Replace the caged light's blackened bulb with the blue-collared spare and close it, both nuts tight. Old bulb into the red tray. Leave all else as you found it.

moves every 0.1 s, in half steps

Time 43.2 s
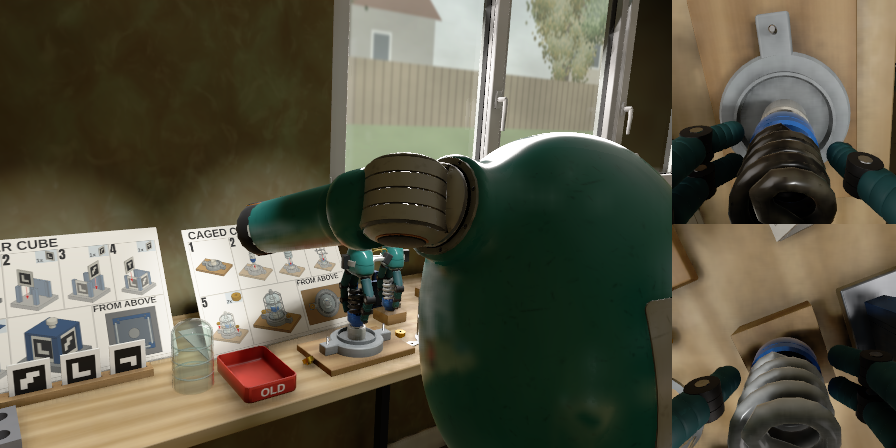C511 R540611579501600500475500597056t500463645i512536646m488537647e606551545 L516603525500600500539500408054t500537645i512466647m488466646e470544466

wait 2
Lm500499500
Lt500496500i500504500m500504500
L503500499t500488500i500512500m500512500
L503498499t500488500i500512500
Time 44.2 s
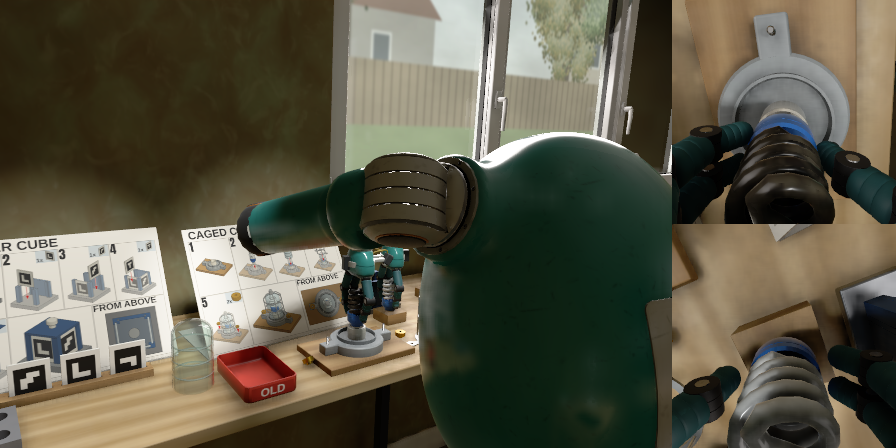C511 R540611579501600500475500597056t500463645i512536646m488537647e606551545 L516603525500600500539500408038t500528645i512473646m488472646e471544467

L500500500500456500500t500485495
L500500500501414498500t500484495i500513497m500514497e505520498
L500500500501394498500
L500498500500390500500
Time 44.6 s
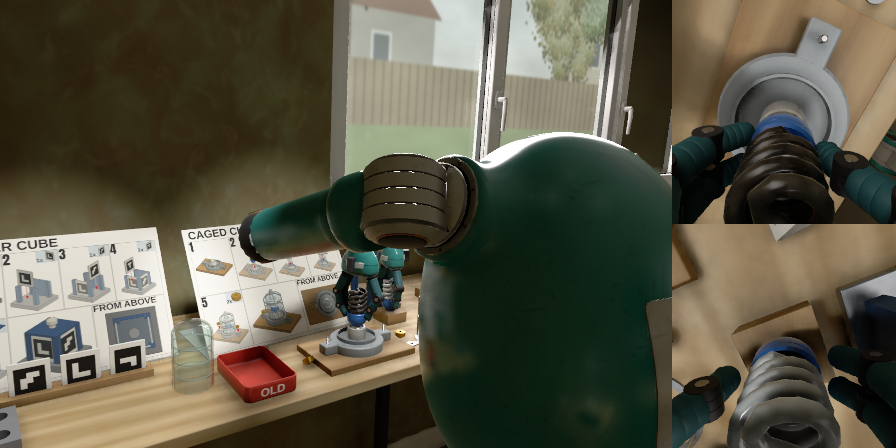C511 R540611579501600500475500597056t500463645i512536646m488537647e606551545 L516603525500600500585500448037t500527645i512474646m488473646e472547466

L501498498500390500500
L501500498501390498500e507526495
L501500498501390498500
L502500496501390498500
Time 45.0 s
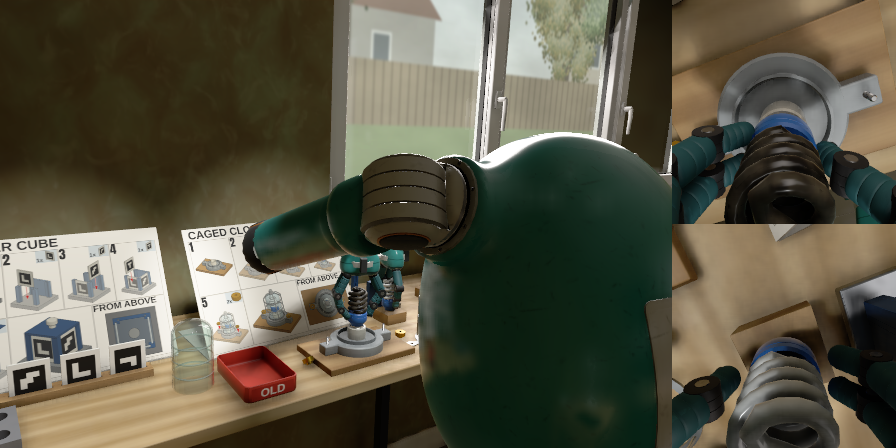C511 R540611579501600500475500597056t500463645i512536646m488537647e606551545 L516603526500600500596500527037t500527645i512474646m488473647e473551466

L502500496500392500500e504510497
L502500496500392500500
L502500496501392498500e504510497
L503500495501390498500e496498498
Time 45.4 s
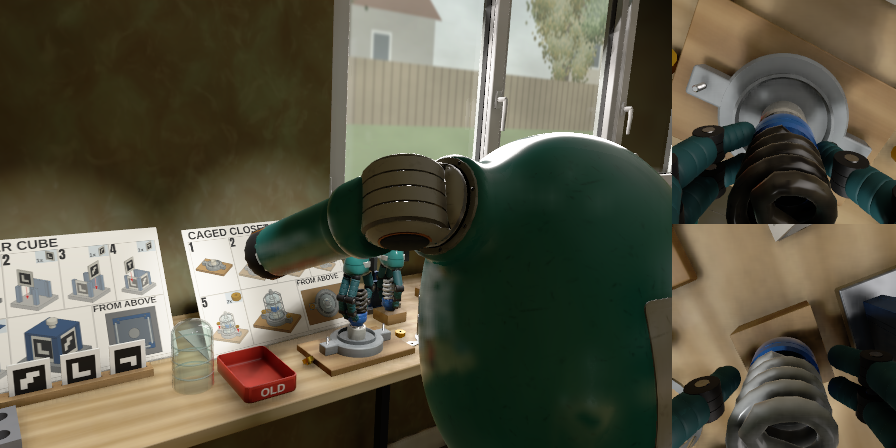C511 R540611579501600500475500597056t500463645i512536646m488537647e606551545 L515602526500600500547500588037t500528645i512474646m488474647e474554465

L505500496501390498500
L504500497503392499500e498498499
L504500497503392499500e498496499
L505500498501392498500
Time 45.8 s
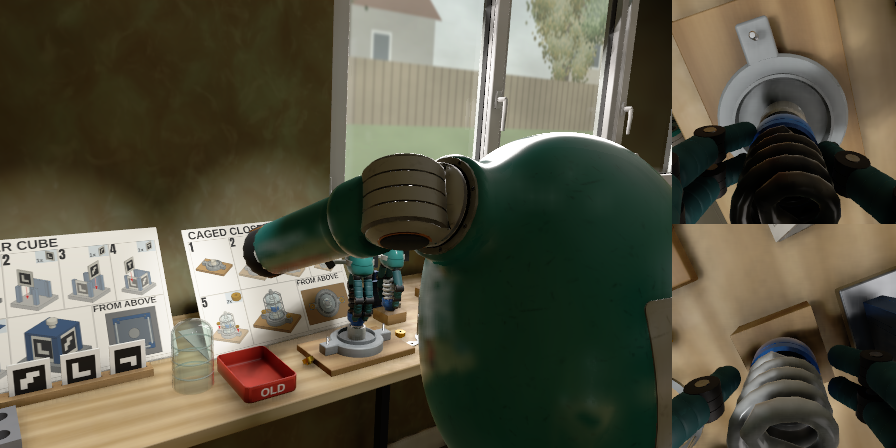C511 R540610579501600500475500597056t500463645i512536646m488537647e606551545 L515602525500600500468500595037t500528645i512475646m488474646e474553465

L505500498501392498500e499498502
L505500498501390498500
L505500498503390499500e500500500
L505500498503392499500e500500500
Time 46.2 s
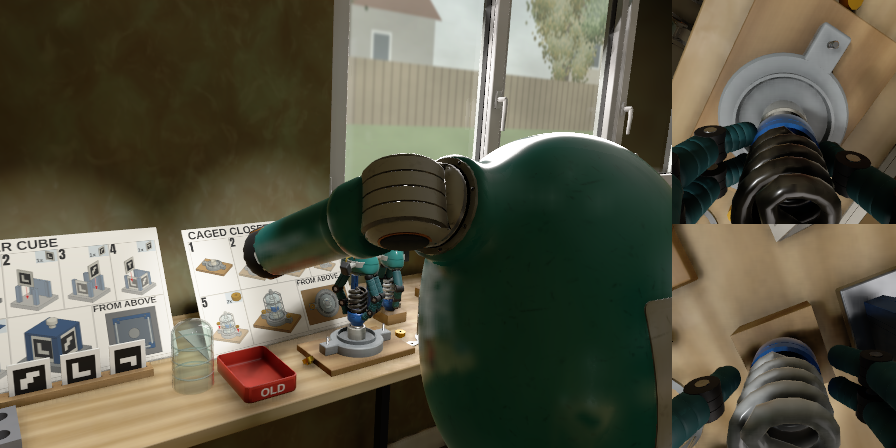C511 R540611579501600500475500597056t500463645i512536646m488537647e606551545 L516602525500600500414500551037t500529645i512475646m488474646e474553465

L504500500501392498500
L503500499501392498500e501498503
L503500499500392500500
L503500499500398500500
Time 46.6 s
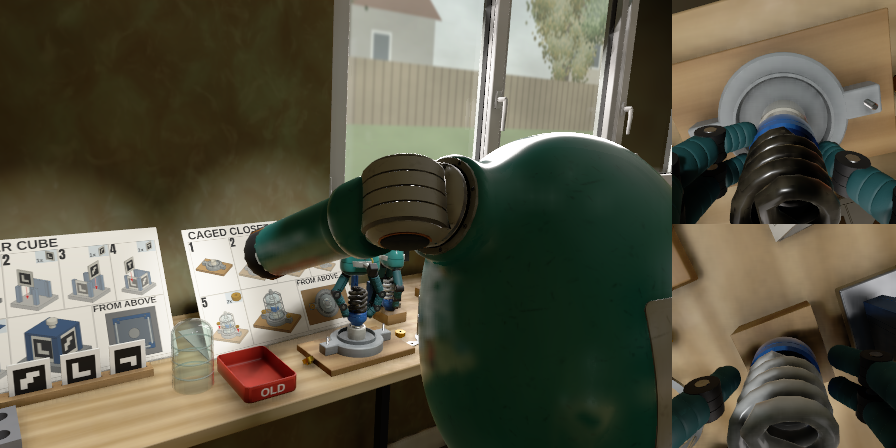C511 R540610579501600500475500597056t500463645i512536646m488537647e606551545 L516602525500600500404500473037t500529645i512475646m488474646e474553465

L503500499500436500500
L503500499
L503500499500496500500
hold
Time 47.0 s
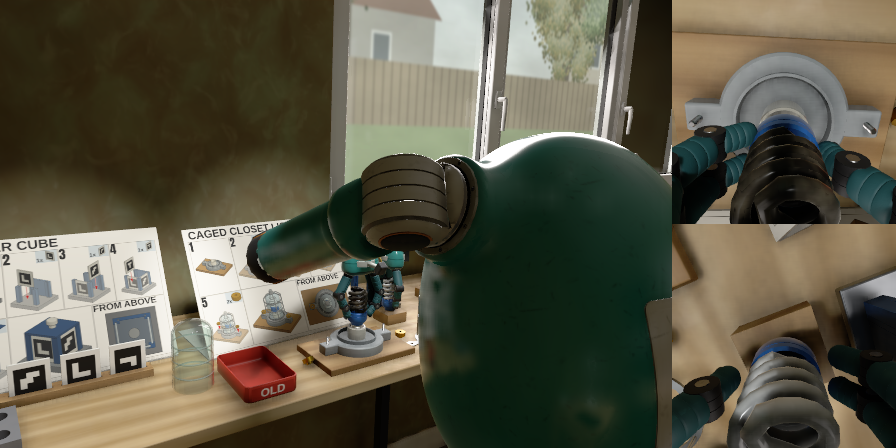C511 R540611579501600500475500597056t500463645i512536646m488537647e606551545 L516602525500600500416500446037t500529645i512475646m488474646e475555465

hold
Lt500486496i500508498m500509498
L503498499500502500500t500495499i500503499m500503499
Lt500501500i500499500m500499500
L503498499500510500500t500502500i500498500m500498500
L503498499500546500500t500503500i500497500m500497500
L500498500500584500500t500503500i500495500m500496500
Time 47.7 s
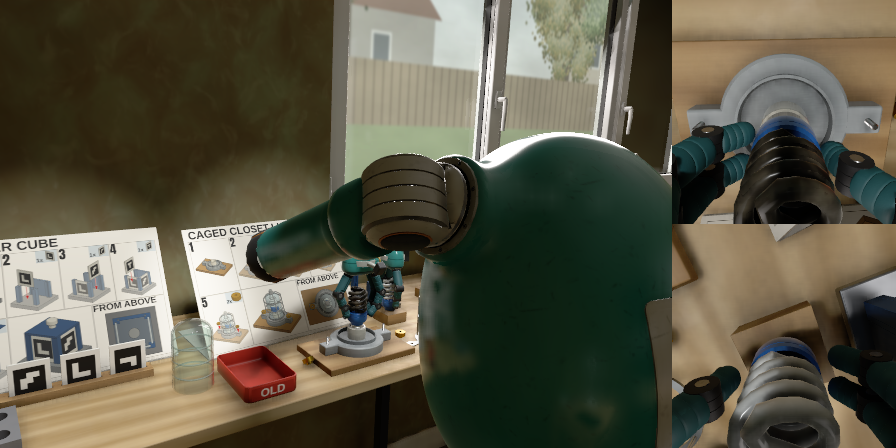C511 R540611579501600500475500597056t500463645i512536646m488537647e606551545 L516602525500600500409500459042t500532646i512473646m488472647e475554465

L499498502499604502500t500505500i500493500m500494500
L500500500499608502500
L498502499500606500500t500502500
L497500501500606500500m500498500
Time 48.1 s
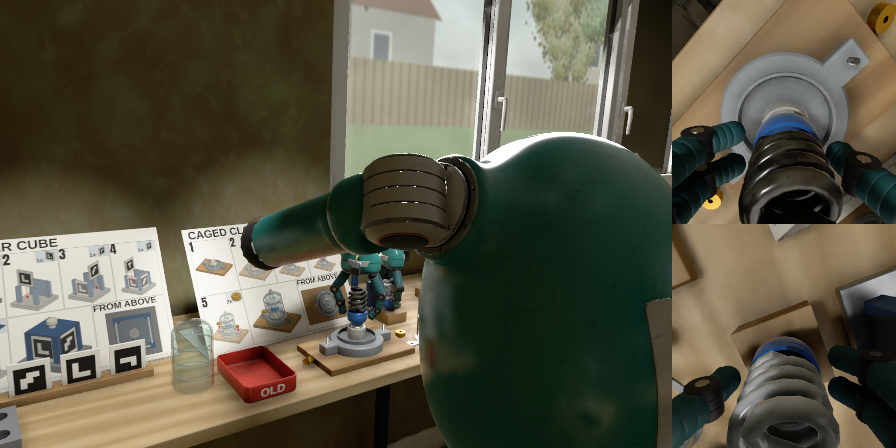C511 R540611579501600500475500597056t500463645i512536646m488537647e606551545 L516602525500600501406500535052t500536646i512467646m488467647e472549466

L500500500497608501500t500499500
L500500500497608501500
L500500500499606502500
L499500502500606500500
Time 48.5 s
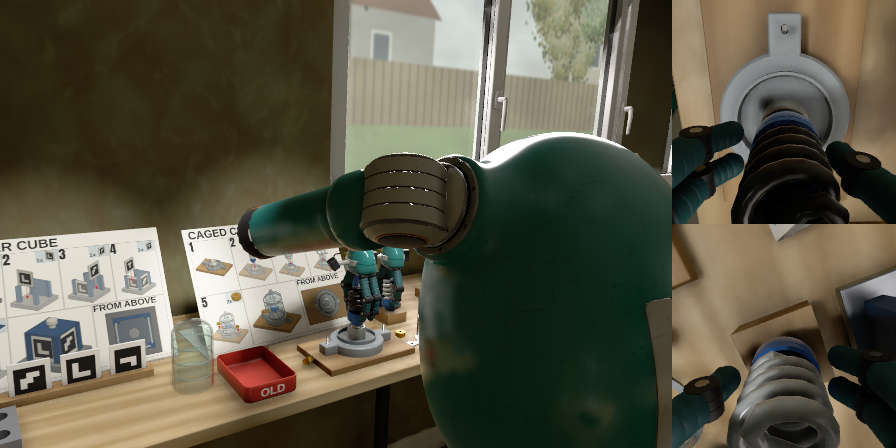C511 R540611579501600500475500597056t500463645i512536646m488537647e606551545 L516602525500600500460500592052t500536646i512466646m488466647e471544466

L500500500500608500500
L500500500499608502500
L500500500499608502500
L500500500497606501500
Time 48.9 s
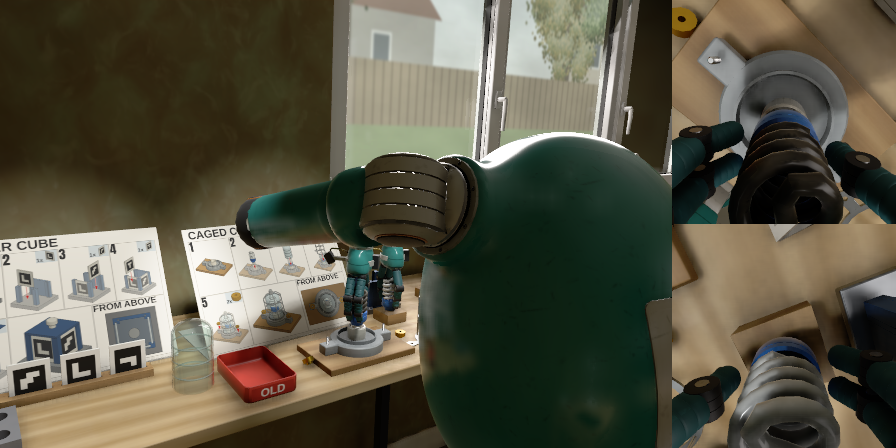C511 R540611579501600500475500597056t500463645i512536646m488537647e606551545 L516602525500600500538500592052t500535646i512466646m488466647e470541467

L500500500497606501500
L500500500500608500500
L500500500500608500500
L500500500499608502500
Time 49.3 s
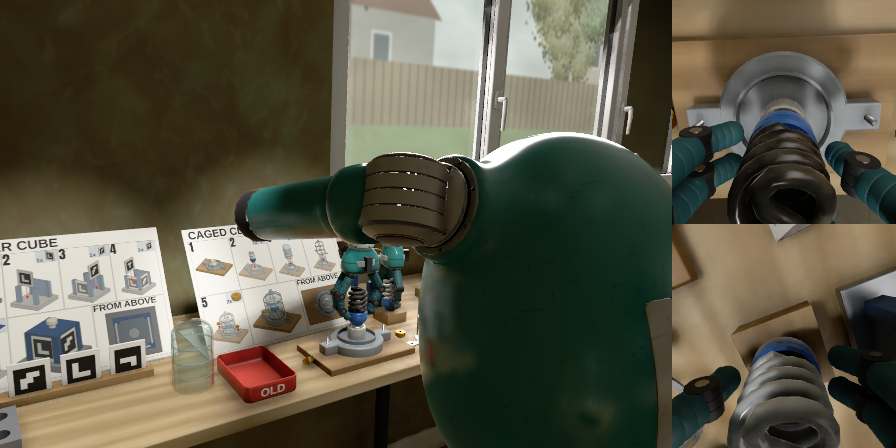C511 R540611579501600500475500597056t500463645i512536646m488537647e606551545 L516602525500600500593500537052t500535646i512466646m488466647e470537468

L500500500499606502500
L499500502497606501500e499496502
L500500500497608501500
L500500500498608499500
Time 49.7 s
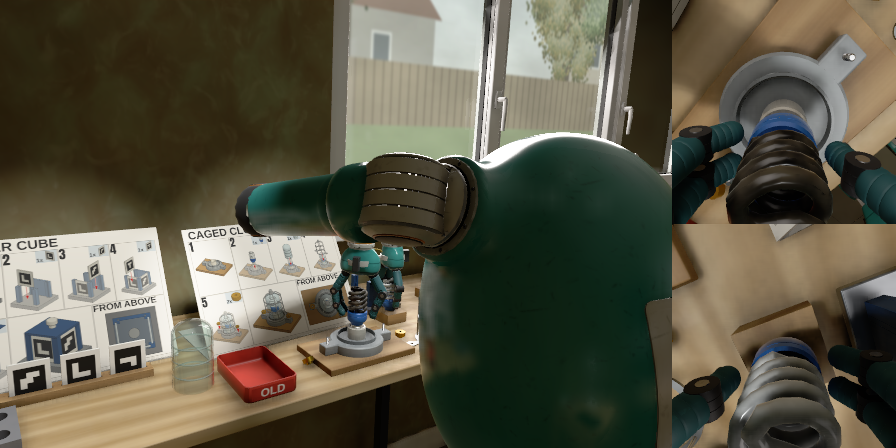C511 R540611578501600500475500597056t500463645i512536646m488537647e606551545 L516602525500600499591500459052t500535646i512466646m488466647e470536468

L500498500500608500500
L500500500499606502500
L500500500499606502500
L499500502499608502500
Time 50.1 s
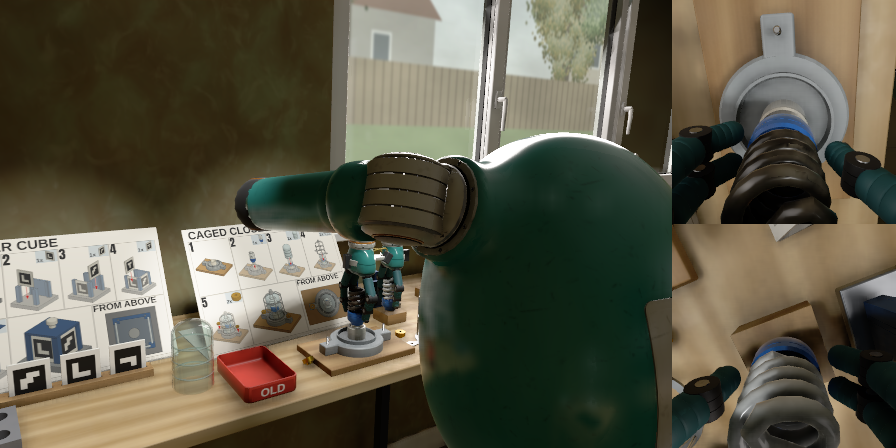C511 R540610579501600500475500597056t500463645i512536646m488537647e606551545 L516602525500600500535500406052t500535646i512466646m488466647e469533469

L500502500497608501500
L500500500497600501500
L500500500500562500500
L500500500500522500500
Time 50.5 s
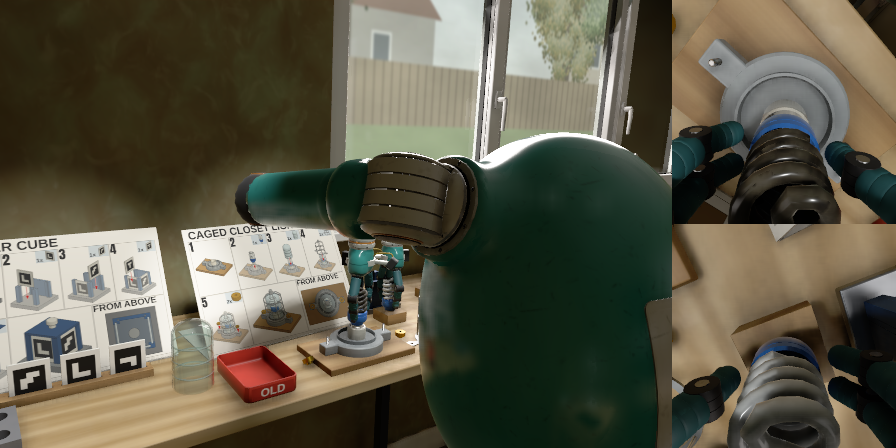C511 R540611579501600500475500597056t500463645i512536646m488537647e606551545 L516602525499600500472500404052t500535646i512466646m488466647e469531469

hold
L500500500500500500500
Rt500504500i500496500m500496500 Lt500495500i500504500m500504500
R498498499t500512500i500488500m500488500 Lt500488500i500511500m500512500
R497498501499500502500m500488500 L500502500t500495499i500503500m500503500
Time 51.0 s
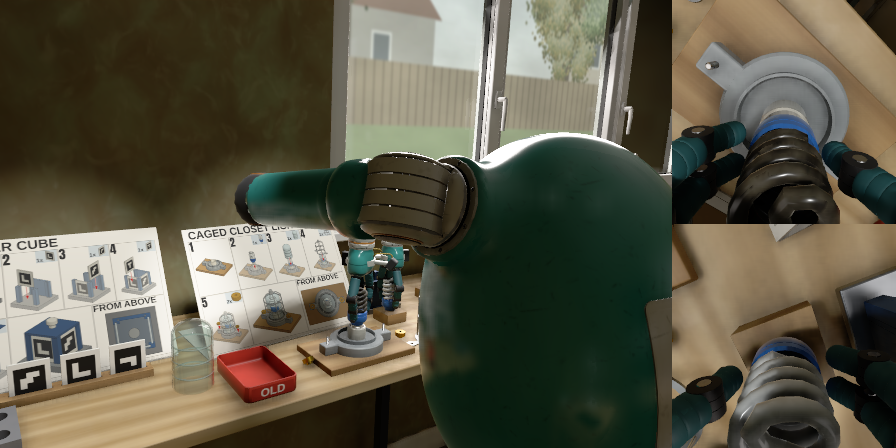C511 R540610579501600500475500597049t500466645i512533646m488533647e606551545 L516602525500600500468500405045t500531646i512469646m488469647e469531469

R497498501t500504500i500496500m500496500 Lt500497500i500502500m500502500
Rt500503499i500498499m500498499 Lt500497499i500501500m500501500
Rt500509497i500494498m500494498 Lt500490498i500506499m500507499
Rt500516495i500489497m500488496 L500500500500492500500t500484496i500511498m500512498
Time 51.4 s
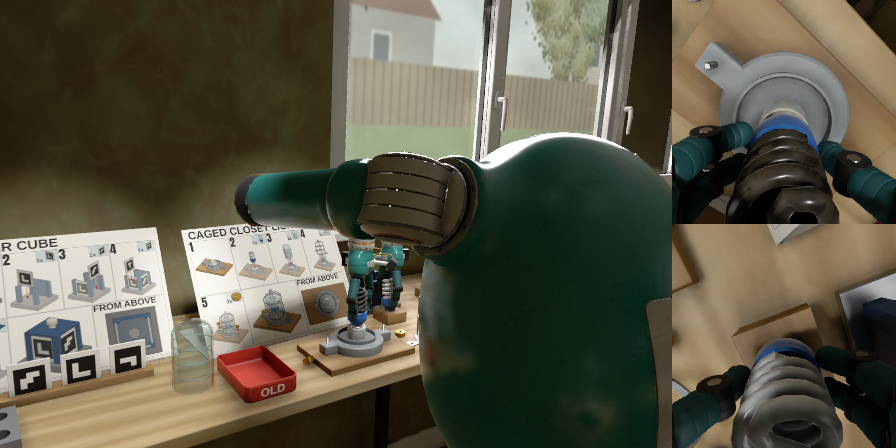C511 R539610579500600500475500597039t500472645i512528646m488528647e606551545 L516602525500600500468500405040t500529646i512473646m488472647e469532469

R500494500 L500500500500456500500t500481495i500513497m500514497
R500488500t500516496i500488497m500487497 L501500503501416498500
R500478500t500515496 L499500502503396499500m500514496
R500470500 L500500500503394499500
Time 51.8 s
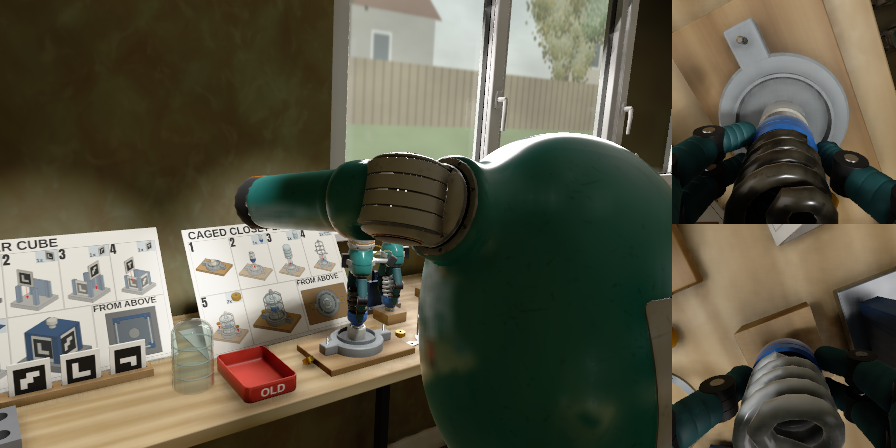C511 R540608578500600500475500597037t500473645i512527646m488528646e607550546 L516602525500600500519500402037t500528646i512474646m488473647e469533469

R498462499 L500500500501392498500
R497460496e499490502 L500500500501392498500t500483494
R496464491 L500500500500392500500
R493468483 L498500499500392500500
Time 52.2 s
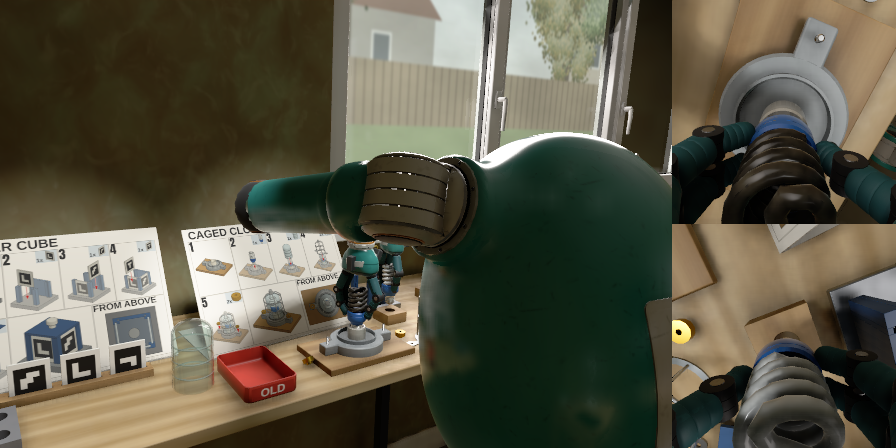C511 R539600578500600500475500597037t500473645i512527646m488527646e607548547 L516602525500600499584500445037t500527645i512474646m488473647e470535469

R489470477 L498500499503392499500
R487470473 L499498497503394499500
R488474471 L499498497501394498500
R490480475 L501500498500392500500
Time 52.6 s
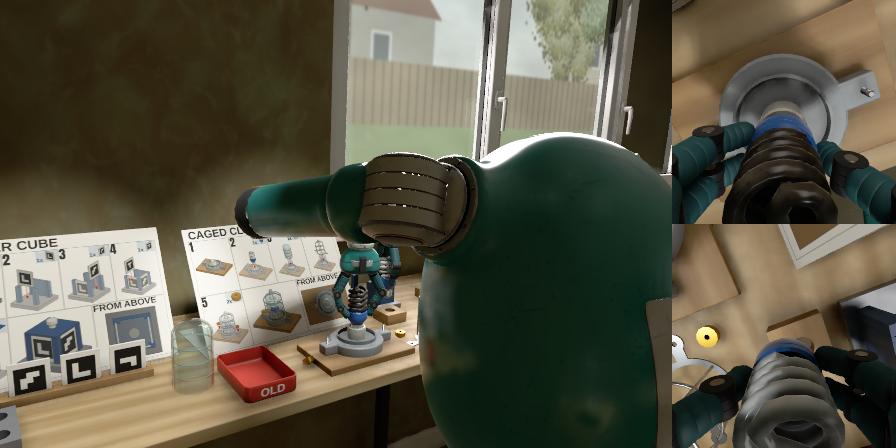C511 R537594572500600500475500597037t500473645i512527646m488527646e606546547 L516602526500600500598500521037t500527645i512474646m488473647e470537468

R493486483 L502498496500392500500
R495490488 L502498496501394498500
L502498496501394498500e501522494
L504498497501392498500
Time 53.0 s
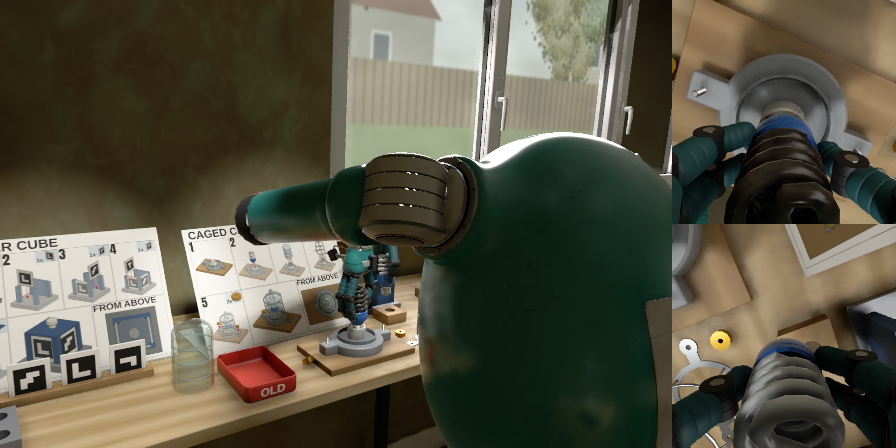C511 R535591570500600500475500597037t500473645i512527646m488527646e606545547 L516602526500600500553500585037t500528645i512474646m488473646e470540467

L505498496501392498500
L505498496503394499500
L505498498503394499500
L505498498501392498500
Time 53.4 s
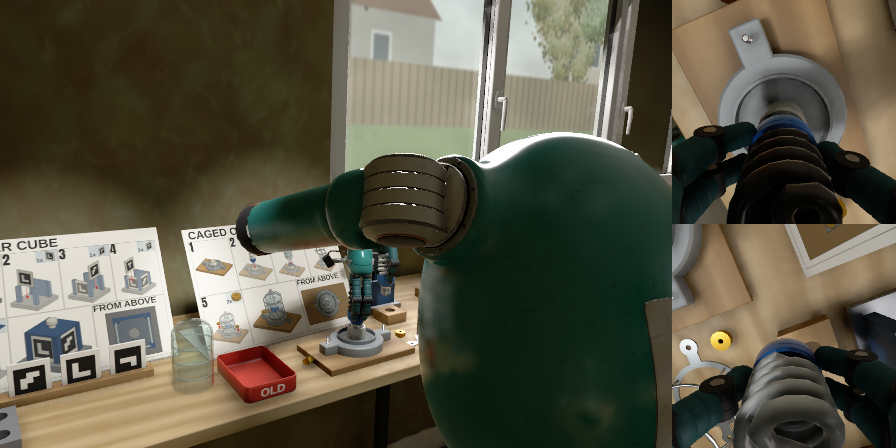C511 R535591570500600500475500597037t500473645i512527646m488527646e606545547 L515602525500600500475500597037t500528645i512475646m488474646e470544466

L505498498501392498500
L505498498501392498500
L505498498501394498500
L505498498503394499500
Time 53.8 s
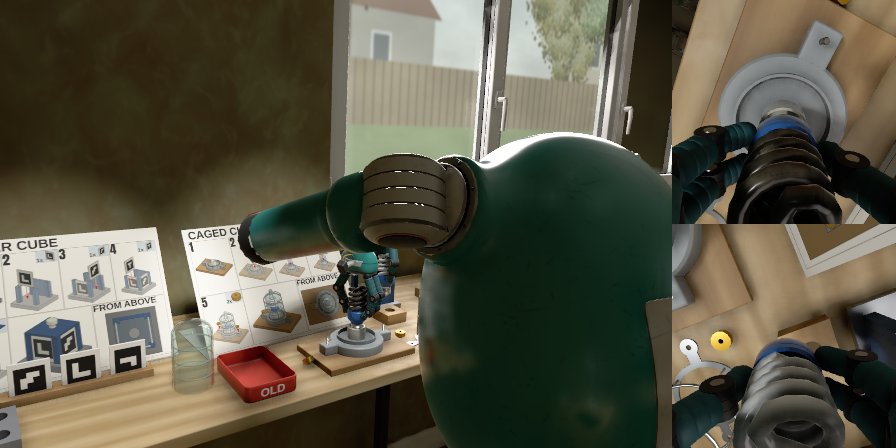C511 R535591570500600500475500597037t500473645i512527646m488527646e606545547 L515602525500600500413500550037t500528645i512475646m488474646e471548466

L504498500502394501500
L502498501500394500500
L502500501501392498500
L503500499503400499500
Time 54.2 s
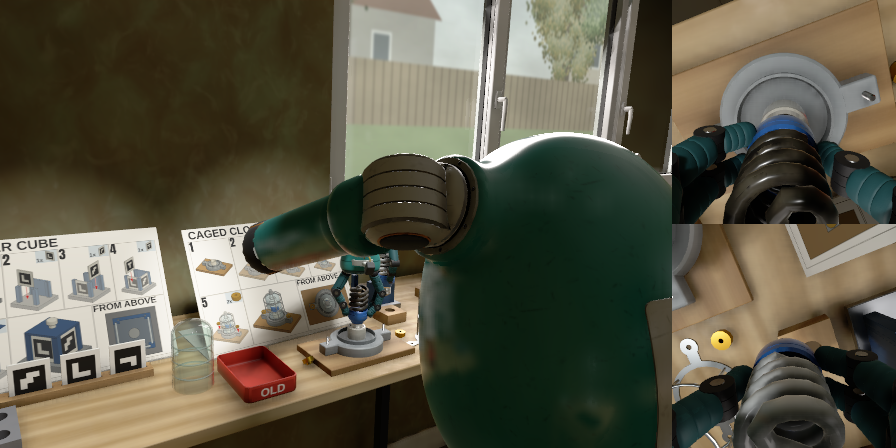C511 R535591570500600500475500597037t500473645i512527646m488527646e606545547 L516601525500600500404500472037t500528645i512475646m488473646e473552465

L503496499500438500500
L500492500500476500500
L500482500
L500472500
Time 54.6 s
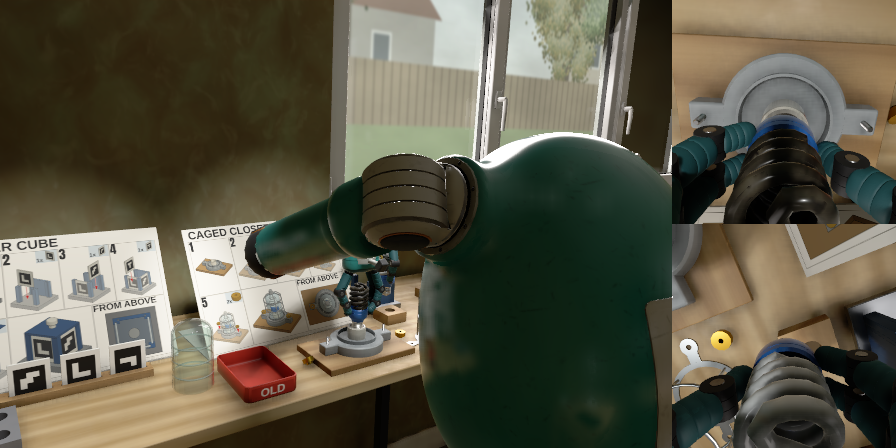C511 R535591570500600500475500597037t500473645i512527646m488527646e606545547 L516600525500600500416500446037t500528645i512475646m488473646e474553465

L500458500
L500452500
L500458500
L500472500
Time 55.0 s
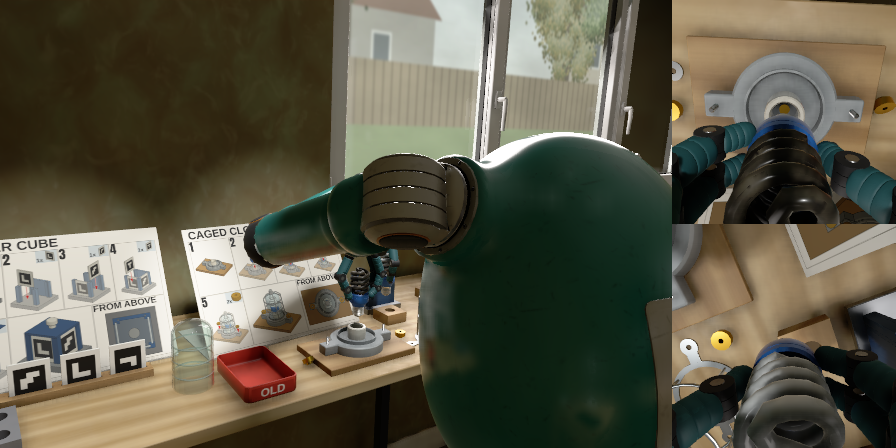C511 R535591570500600500475500597037t500473645i512527646m488527646e606545547 L516591525500600500415500447037t500528645i512475646m488473646e473549467

L500486500e496484503
hold
hold
hold
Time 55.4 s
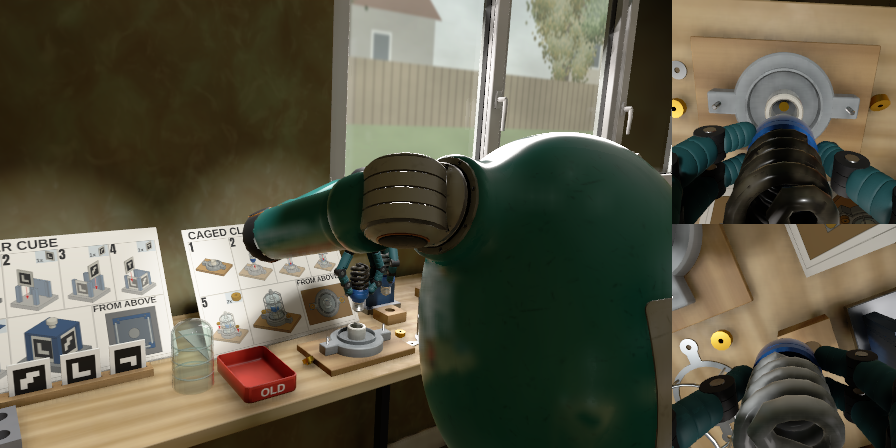C511 R535591570500600500475500597037t500473645i512527646m488527646e606545547 L516589525500600500415500447037t500528645i512475646m488473646e473547467

L500492500500506500500
L500484500500510500500e492478503
L491474495500518500500e480460499
L479470489500528500500e470450489
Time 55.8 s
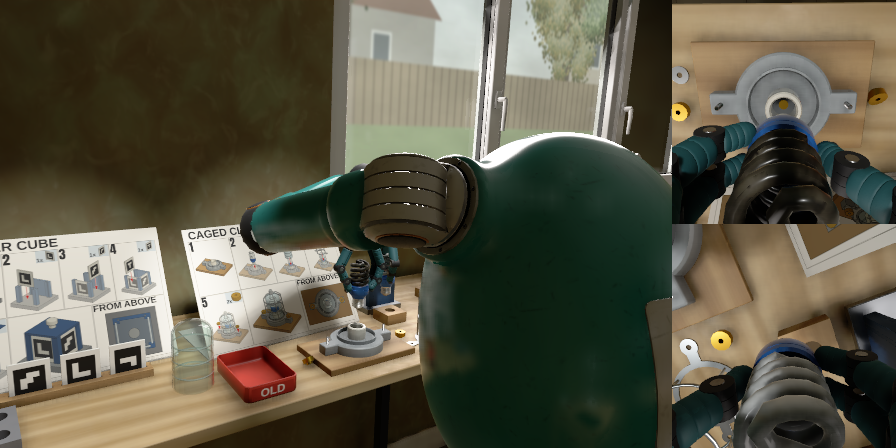C511 R535592570500600500475500597037t500473645i512527646m488527646e606545547 L516587525500600500413500451037t500528645i512475646m488473646e471542468

R497498492500496500500 L460470477500534500500e457452474
R493498483500492500500 L443476466500536500500e451468459
R485498468500484500500 L431482460498536499500e449478447
R478496455500476500500 L423484456498538499500e446464439
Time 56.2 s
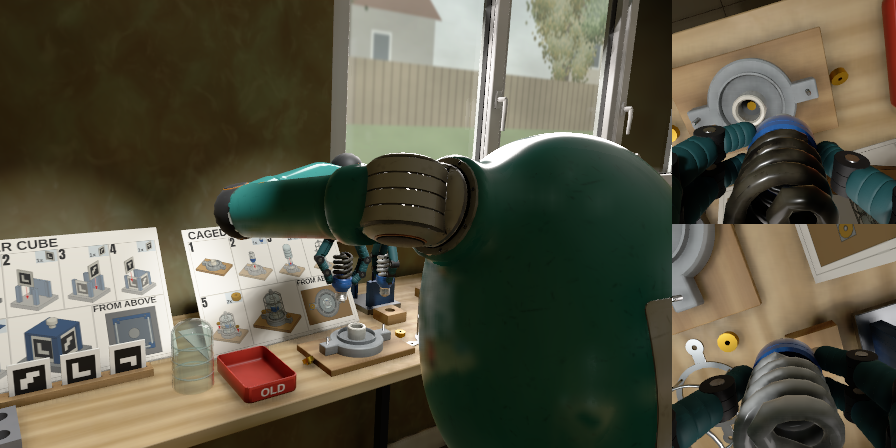C511 R534591567500600500471500596037t500473645i512527646m488527646e605546547 L506581520500600501403500475037t500528645i512475646m488473646e461535459

R474494446500470500500e487488500 L420486455500538500500e449462433
R474496442500470500500e486484502 L423488454500536500500
R475492440500470500500 L423486454497536501500
R473494439500468500500 L423486456497536501500
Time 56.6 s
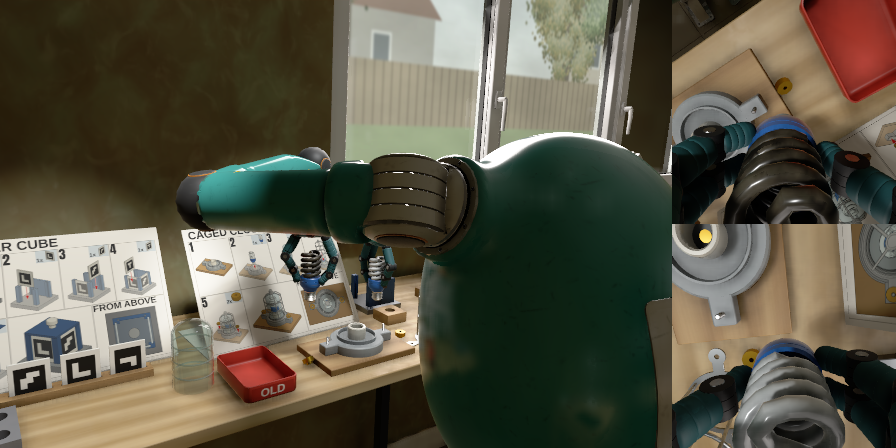C511 R528590554500600500449500586037t500473645i512527646m488527646e601544546 L487578509500600500400500506037t500528645i512475646m488473646e450529445

R473494439500468500500 L427488458500534500500
R473494439499468502500e474490493 L436490463500532500500
R473494439499468502500e473480495 L453490474499522502500
R474494442500468500500 L472494484499514502500
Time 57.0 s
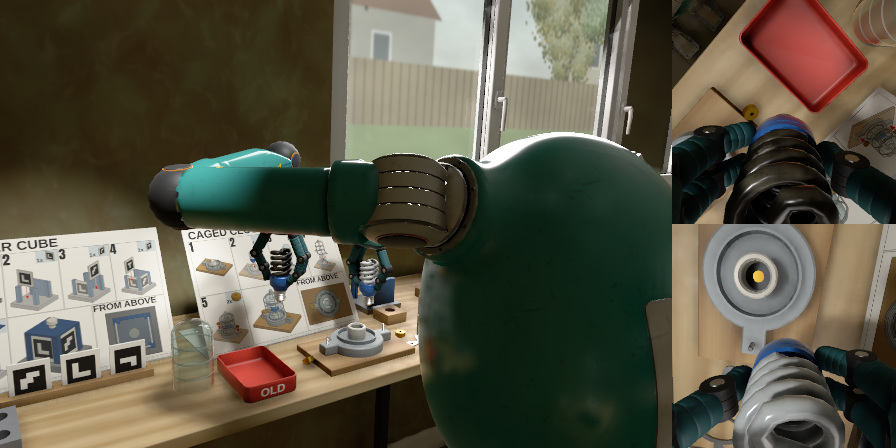C511 R522589540500600500430499571037t500473645i512527646m488527646e596541545 L473575501500600501404500528037t500528645i512475646m488473646e445526433

R475502444498468499500 L488500492
R476506450498470499500 L496500498
R482512460499472502500
R487514469499474502500
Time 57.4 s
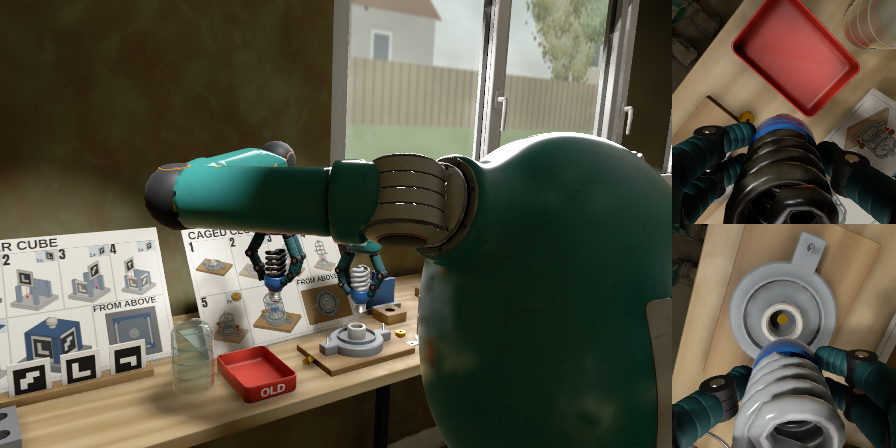C511 R517590530500600500415500553037t500473645i512527646m488527646e590541543 L472575500500600500405500531037t500528645i512475646m488473646e445525432

R492514480500480500500
R494510490500488500500
R497504496
hold
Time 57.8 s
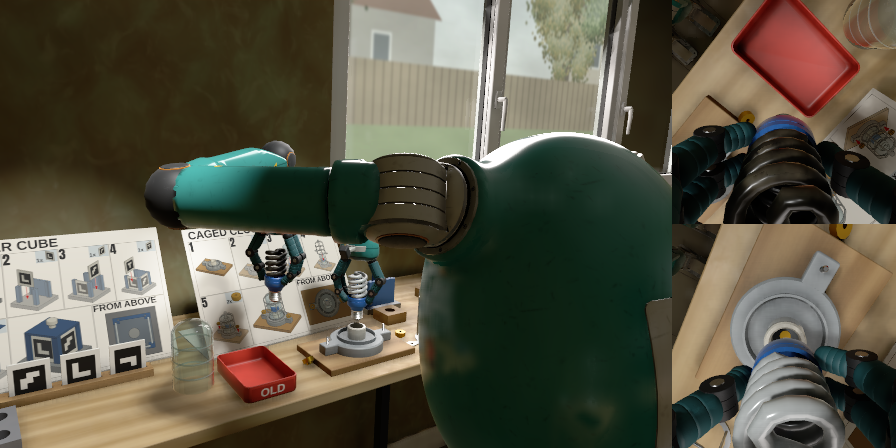C511 R515593527500600500410500544037t500473645i512527646m488527646e588542542 L472575500500600500405500531037t500528645i512475646m488473646e445525432

hold
R500500500
L500500500500506500500
R500504500 L500500500500540500500
R500510500 L500500500500576500500
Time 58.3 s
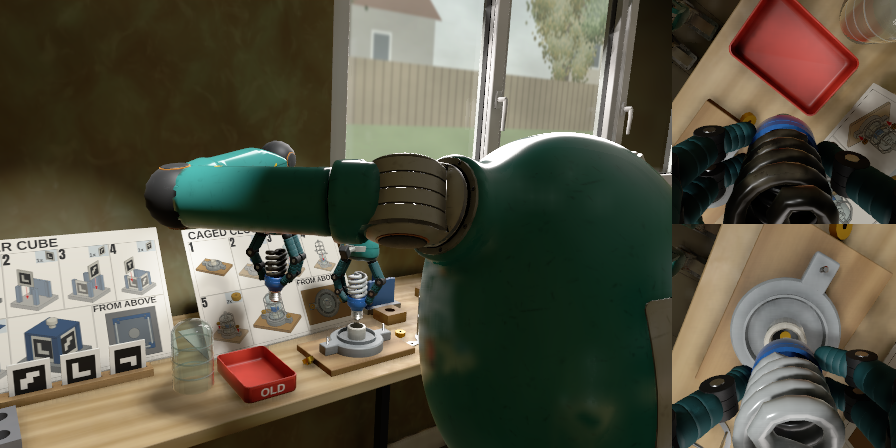C511 R515593527500600500410500545037t500473645i512527646m488527646e588542542 L472575500500600500409500542037t500528645i512475646m488473646e445525432

R502514501 L500498500498592499500
R502516501 L500498500497596501500
R500518500 L500500500499596502500
R500518500 L500500500500596500500
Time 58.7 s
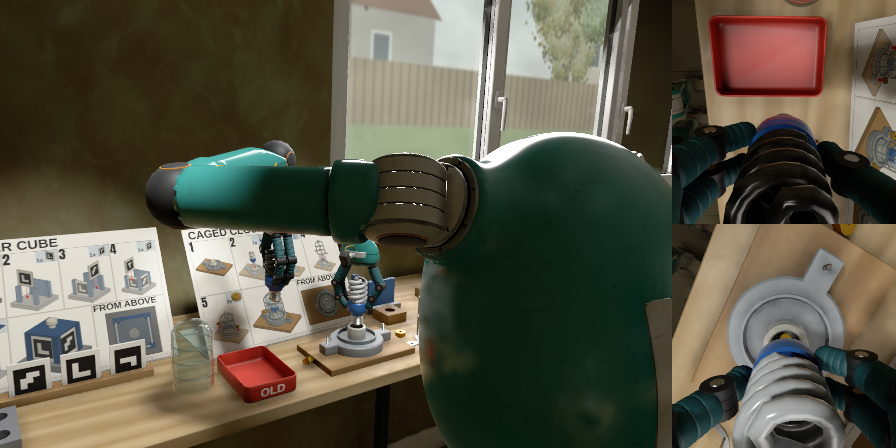C511 R516596527500600500411500545037t500473645i512527646m488527646e589544541 L472575500500600500458500591037t500528645i512475646m488473646e445525432

R500516500 L498500499500598500500
R498516499 L500500500500596500500
R498514499 L500500500499596502500
R500510500502506501500 L500500500499596502500
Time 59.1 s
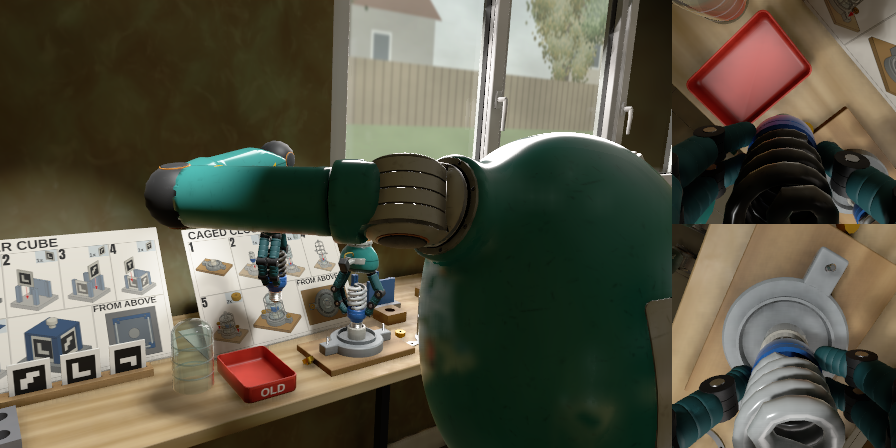C511 R515600527500600500410500545037t500473645i512527646m488527646e589546541 L472575500500600500528500596037t500528645i512475646m488473646e445525432

R500506500503544499500 L500498500500596500500
R500502500501586498500e499520493 L500500500500596500500
R499502502501604498500 L500500500499596502500
R499502502501608498500 L500500500499590502500
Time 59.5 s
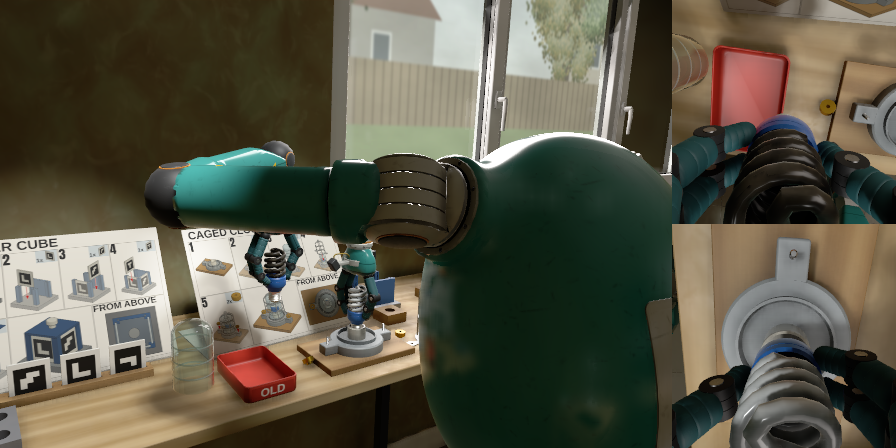C511 R515601527500600500444500583037t500472645i512526646m488527646e588549539 L472575500500600500584500554037t500528645i512475646m488473646e445525432

R502502501501610498500 L499500497502558501500
R502502501500610500500e501526489 L498504495507524499500
R502502501501608498500e502510496 L497508489516510499500
R502502501501608498500 L495512484522510500500
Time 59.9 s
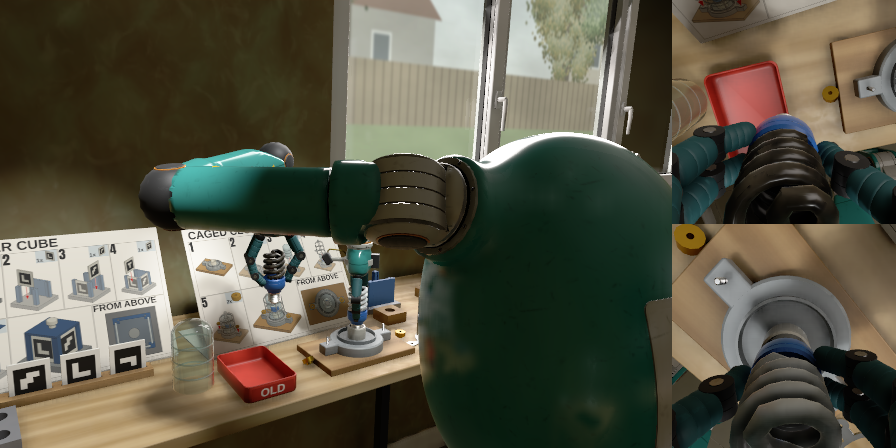C511 R515601527500600500522500598037t500472645i512526646m488527646e588552538 L471576499501600506596498528037t500528645i512475646m488473646e444525427

R502502501501608498500 L493514478527514500500
R502502501501610498500e502498501 L492514476531516500500
R502502501501610498500 L493514474533516501500
R503502499501608498500e503494504 L493516474531514500500
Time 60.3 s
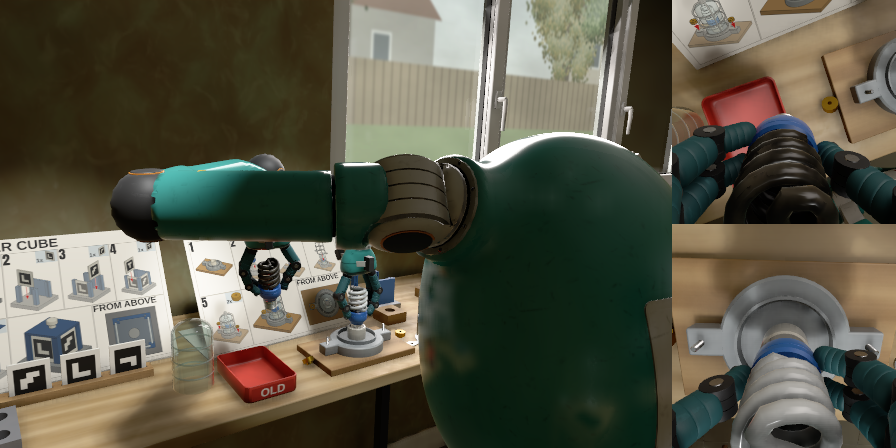C511 R515601527500600500586500552037t500472645i512526646m488527646e588553538 L470579495502596528598493516037t500528645i512475646m488473646e442526410

R503502499499608497500 L492516476531514500500
R503502499499610497500e501504498 L490516475531516500500
R503502499501610498500e504498502 L492516476531516500500
R503502499501608498500 L492516476532516499500
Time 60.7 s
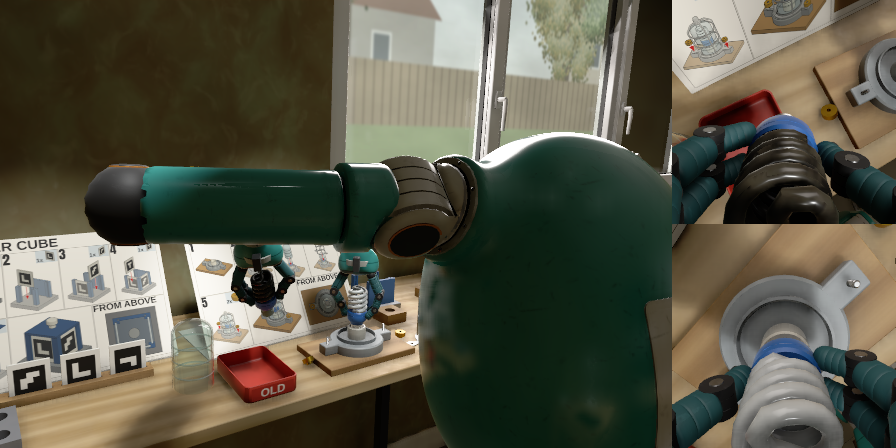C511 R515601527500600500596500473037t500472645i512526646m488527646e589553538 L468583490506587548600491503037t500528645i512475646m488473646e443522391

R503502499499608497500e500502500 L492516476532516499500
R504502497499608497500e500500500 L492516476531516500500
R502502496501608498500 L494516477529514501500
R502502496501608498500e500500500 L495514479527512500500
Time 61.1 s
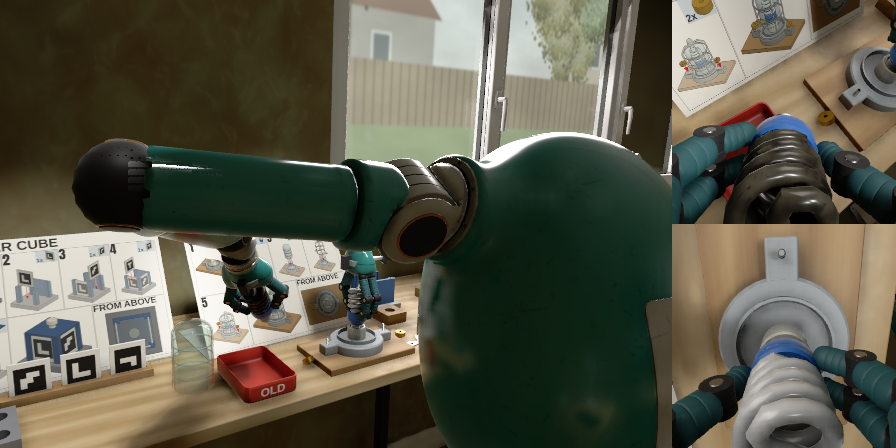C511 R515601527499600500547501412037t500472645i512526646m488527646e589554537 L467586485513574566599491490037t500528645i512475646m488473646e447515379

R502502496499608497500 L496510487518510500500
R501502498499608497500e499498502 L497504492511506501500
R501502498498608499500e501496503 Lt500483495i500512496m500513497
R501502498500608500500 L500500500
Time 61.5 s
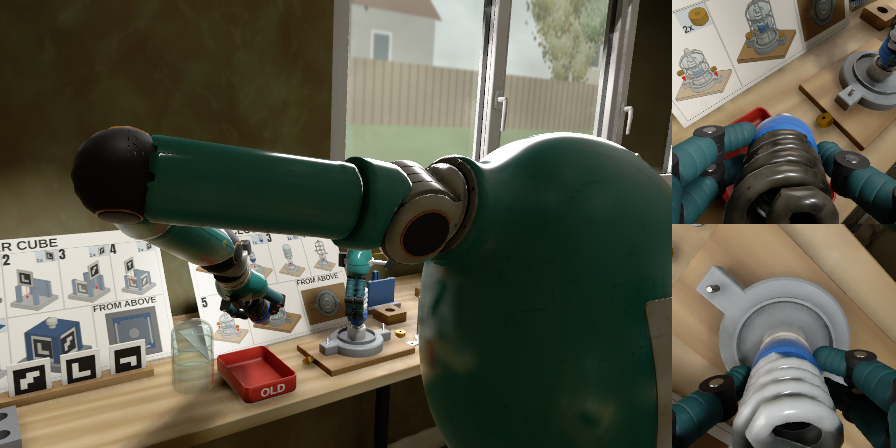C511 R515601527500600500469500405037t500472645i512526646m488527646e589553538 L466587483516568572599493484037t500528645i512475646m488473646e449513376

R501502498499610497500t500516495i500489498m500489498
R499502497499600497500 L500500500
R499502497500562500500
R501502498500524500500
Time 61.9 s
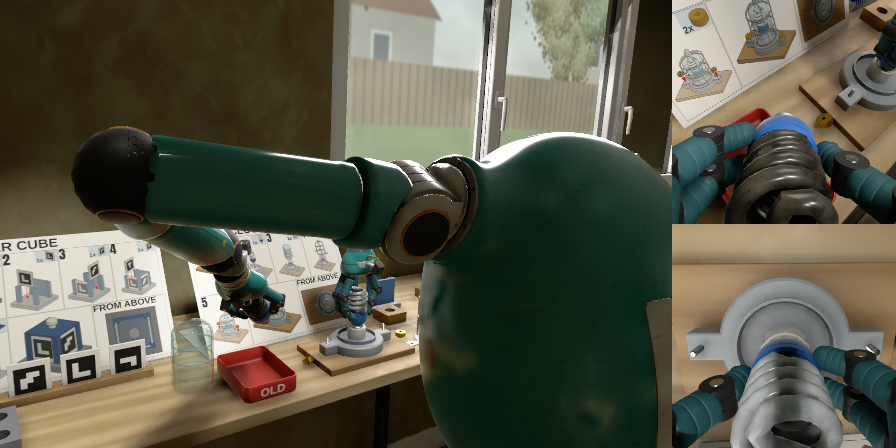C511 R515601527500600500416500445037t500473645i512526646m488527647e588557536 L466587483516568572599493484037t500528645i512474646m488473647e449513376

hold
hold
hold
hold
Le500516491
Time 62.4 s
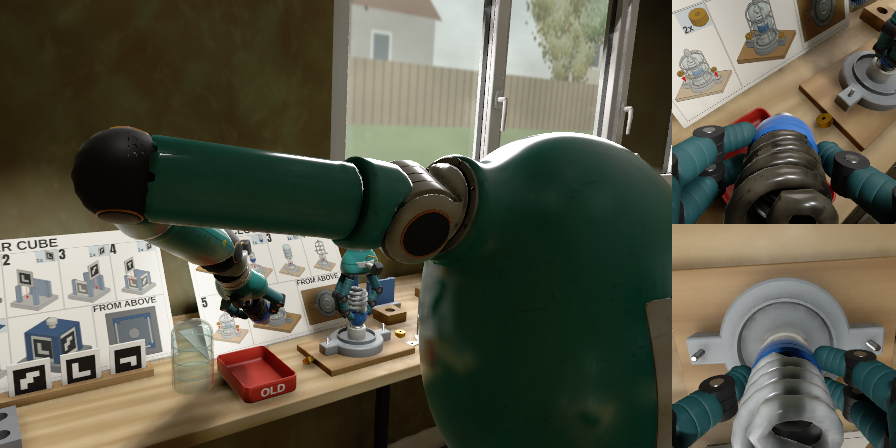C511 R516601527500600500415500447037t500473645i512527646m488527647e588557536 L466587483516568572599493484037t500528645i512474646m488473647e449513376

Le500526487
Le502528483
Le502530487
L497496501e505534482
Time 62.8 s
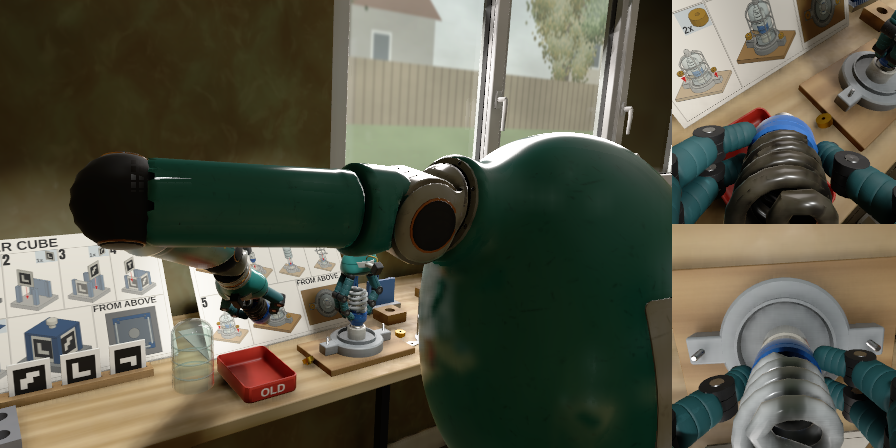C511 R516601527500600500415500447037t500473645i512527646m488527647e588557536 L467587483517568572598493484037t500528645i512474646m488473647e449519373

Le506546483
Le508554480
L500500500e512566481
Le514572480
